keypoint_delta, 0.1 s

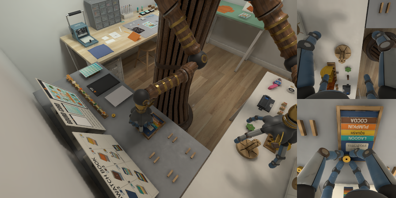R -22 819 441, -1 100 0, 3 0 -100, 32, tips 0 -26 179, 26 0 179, 0 26 179, -26 0 178. L 556 645 272, 0 100 0, -100 0 -1, 195, tips 0 110 179, 110 0 179, 0 -110 179, -110 0 179. Base. Camera 859, 2 78 62, 100 -3 0

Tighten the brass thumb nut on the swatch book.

R499500500477501498528501502t500500500i500500500m500500500r501500500 L500500500500500500500500500 B500500500
